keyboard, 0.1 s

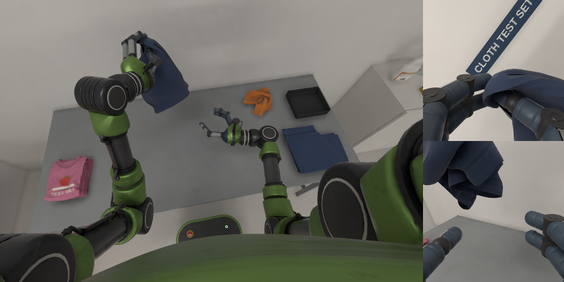R -5 680 436, -76 6 65, 65 9 75, 68, tips 0 -43 145, 12 42 147, -12 42 146. L -188 374 491, -1 -5 100, 54 84 4, 0, tips 0 6 142, 12 -9 145, -12 -9 144. Base. Camera 1027, 0 90 44, 100 0 0

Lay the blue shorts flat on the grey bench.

R> a2 r1 w1 i1 q1 L> r2 s1
